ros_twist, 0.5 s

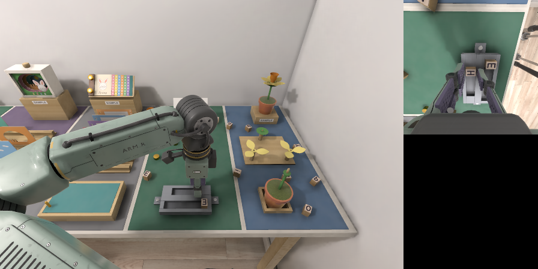R 546 61 44, 0 0 -100, -99 -13 0, 28. Base. Camera 240 11 513, 75 10 -66, 13 -99 0

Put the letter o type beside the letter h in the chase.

twist: {linear: {x: -0.038, y: -0.110, z: 0.074}, angular: {x: 0.00, y: -0.01, z: 0.92}}
gripper: {position: 0.040}
cmd_vel: {linear: {x: 0.000, y: 0.000}, angular: {z: 0.000}}
